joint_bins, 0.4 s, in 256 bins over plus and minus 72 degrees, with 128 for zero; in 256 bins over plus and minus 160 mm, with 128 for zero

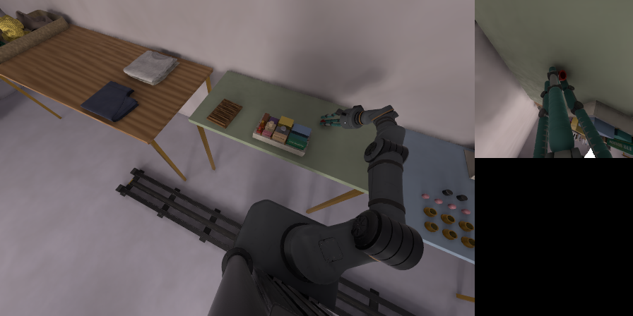R joints 52 -49 89 19 25 65 -6, 787 0 24, 38 53 -75, -43 -62 -66, 27. Torso joints 761. Base. Camera -2 196 755, 42 20 -89, 43 -90 0

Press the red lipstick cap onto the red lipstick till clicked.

140 118 120 133 123 142 114 39 128 128 128 128
